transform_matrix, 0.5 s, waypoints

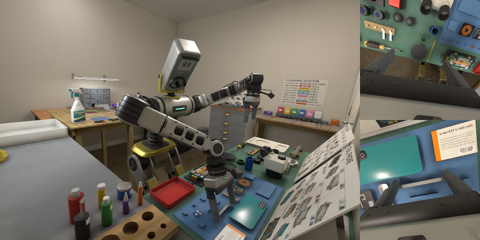R 521 -219 22, 34 -1 -94, -4 -100 0, 102. L 419 228 258, 0 0 -100, 0 -100 0, 110. Base. Camera 707 -707 430, -63 75 -22, 76 65 6
right matrix: 0.939 -0.036 0.343 0.521 -0.035 -0.999 -0.011 -0.219 0.343 -0.002 -0.939 0.022; gripper: 0.102
left matrix: 1.000 0.002 0.000 0.419 0.002 -1.000 0.000 0.228 0.000 0.000 -1.000 0.258; gripper: 0.110
base: 0.000 0.000 0.000

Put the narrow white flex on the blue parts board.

right gripper: 0.108
left matrix: 1.000 0.002 0.000 0.419 0.002 -1.000 0.000 0.228 0.000 0.000 -1.000 0.257
